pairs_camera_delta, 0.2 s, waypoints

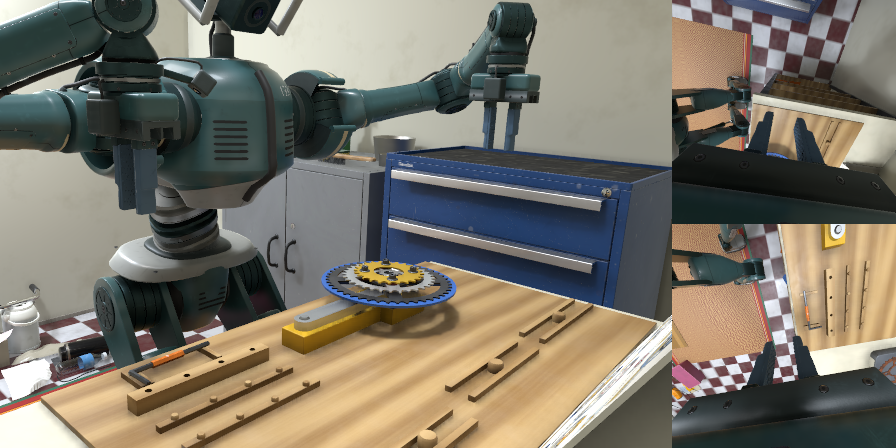R -227 -26 650, -3 97 23, 77 17 -62, 26. L 293 -145 1027, -3 97 23, 72 19 -67, 30. Base. Camera 321, 4 -97 -23

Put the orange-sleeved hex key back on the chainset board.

done
